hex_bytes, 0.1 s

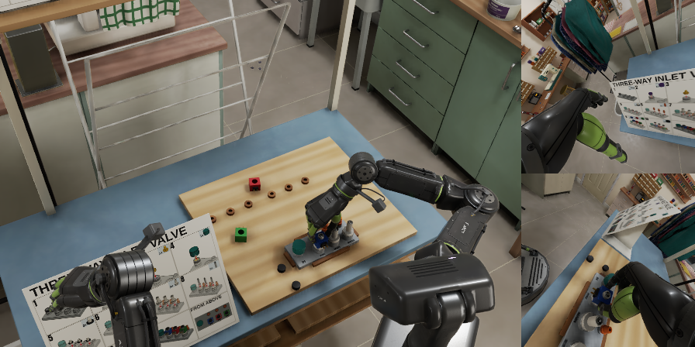R 198 1199 899, -1 100 -1, -88 -2 -48, 17, tips 15 24 124, 15 68 125, 7 45 63, -10 43 56, -22 42 51. L -259 916 521, 0 100 0, 91 0 -42, 96, tips 15 12 123, 21 -106 124, 4 -106 125, -13 -107 122, -28 -104 102. Base. Camera 1287, 3 73 68, 100 -3 0

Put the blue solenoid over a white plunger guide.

800800800800800800C5A800800800800800800800800800800800800800800800800800800800800800000800800800800800800800800800800800800800800800800800800
